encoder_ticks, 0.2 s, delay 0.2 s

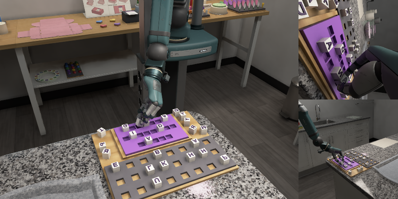R joints 33 29 130 -31 -49, 490 -298 48, 8 -59 -80, 100 7 5, 7, tips 15 31 124, 16 61 126, 6 44 68. Torso joints 682. Base. Camera 1143 -484 561, -80 26 -54, 31 95 0
2424,2373,3531,1691,1494,7,15,31,124,16,61,126,6,44,68,682,0,0,2048

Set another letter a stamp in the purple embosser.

2425,2375,3477,1824,1516,0,15,37,123,17,56,124,6,44,69,682,0,0,2048
